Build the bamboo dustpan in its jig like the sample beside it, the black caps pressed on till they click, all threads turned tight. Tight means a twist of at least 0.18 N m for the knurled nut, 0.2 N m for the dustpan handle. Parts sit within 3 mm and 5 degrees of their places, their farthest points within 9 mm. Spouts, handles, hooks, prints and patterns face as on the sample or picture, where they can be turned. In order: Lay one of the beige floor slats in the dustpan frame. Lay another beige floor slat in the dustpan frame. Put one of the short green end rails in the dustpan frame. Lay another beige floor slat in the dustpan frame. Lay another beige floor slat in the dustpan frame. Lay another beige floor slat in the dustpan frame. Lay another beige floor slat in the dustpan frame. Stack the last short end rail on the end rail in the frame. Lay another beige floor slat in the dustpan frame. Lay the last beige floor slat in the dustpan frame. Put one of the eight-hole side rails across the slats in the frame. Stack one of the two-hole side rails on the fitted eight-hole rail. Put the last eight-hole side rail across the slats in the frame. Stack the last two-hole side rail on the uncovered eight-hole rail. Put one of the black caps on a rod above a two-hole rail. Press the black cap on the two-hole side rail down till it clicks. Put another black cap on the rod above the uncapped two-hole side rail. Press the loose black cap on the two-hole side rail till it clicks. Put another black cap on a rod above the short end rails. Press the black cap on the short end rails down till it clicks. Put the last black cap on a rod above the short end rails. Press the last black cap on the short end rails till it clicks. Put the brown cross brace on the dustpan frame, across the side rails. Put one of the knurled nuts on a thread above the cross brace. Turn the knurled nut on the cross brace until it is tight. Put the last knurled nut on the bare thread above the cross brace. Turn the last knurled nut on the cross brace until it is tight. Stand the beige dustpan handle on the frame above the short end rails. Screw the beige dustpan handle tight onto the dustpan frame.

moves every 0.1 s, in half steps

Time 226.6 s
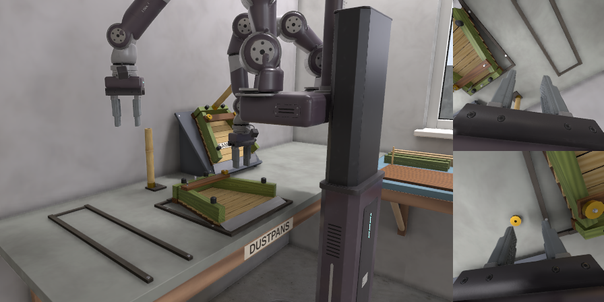C512 R514585544500600500425500433045e518458543 L431536466500600500400500494043e484432467

R536522538502472500500e495524538
R524514526502480500500e497516525
R517508515500488500500e499510516
R507502507
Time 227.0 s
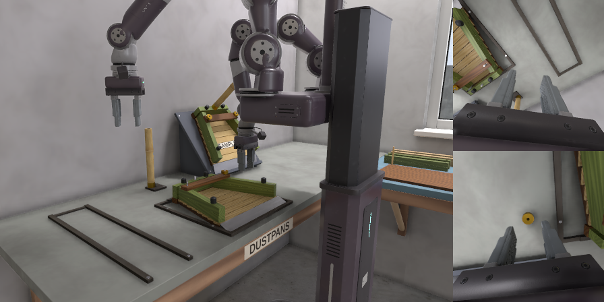C512 R518588549500600500434500424045e517461550 L431535466500600500400500494043e484432467

hold
hold
hold
hold
R504500501
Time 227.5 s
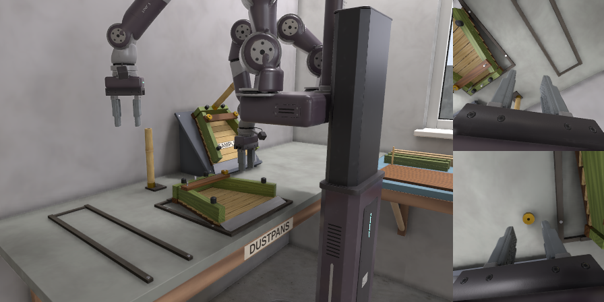C512 R518588549500600500434500425045e517461550 L431536466500600500400500494043e484432467

hold
R502500500
R502500500
hold
hold
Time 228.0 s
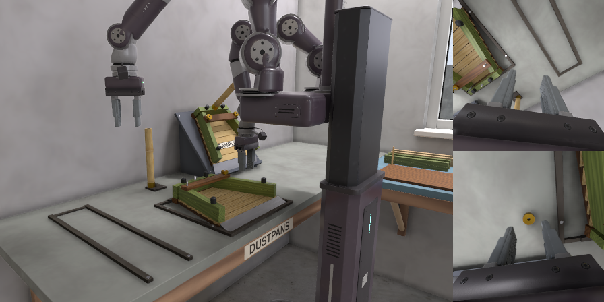C512 R519589549500600500434500425045e517462550 L431536466500600500400500494043e484432467

R502506500
R502518500502498502500
R502536500
R502548500
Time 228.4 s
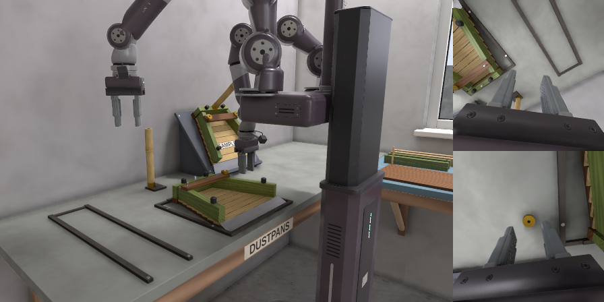C512 R518593549500600501435500424045e516466550 L431536466500600500400500494043e484432467

R502550502
R502546502
R502532500
R504520499
